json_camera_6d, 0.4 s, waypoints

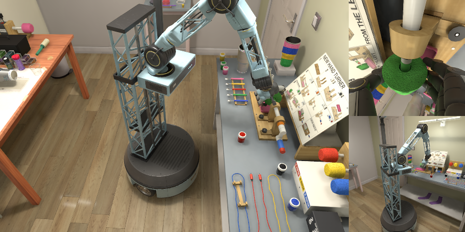R 570 -115 1528, 46 23 85, -86 36 37, 80, tips 0 -58 176, 30 47 178, 0 45 178, -30 45 178. Base. Camera 1132, -3 -71 -70
{"arm": {"position": [0.570, -0.115, 1.528], "rotation": [0.224, 0.902, -0.369, -0.857, 0.363, 0.366], "gripper": 0.080, "thumb": [0.000, -0.058, 0.176], "index": [0.030, 0.047, 0.178], "middle": [0.000, 0.045, 0.178], "ring": [-0.030, 0.045, 0.178]}, "base": [0.000, 0.000, 0.000]}

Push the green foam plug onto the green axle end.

{"arm": {"position": [0.568, -0.098, 1.512], "rotation": [0.222, 0.902, -0.371, -0.857, 0.362, 0.367], "gripper": 0.067, "thumb": [0.000, -0.048, 0.176], "index": [0.030, 0.042, 0.177], "middle": [0.000, 0.041, 0.177], "ring": [-0.030, 0.043, 0.178]}, "base": [0.000, 0.000, 0.000]}
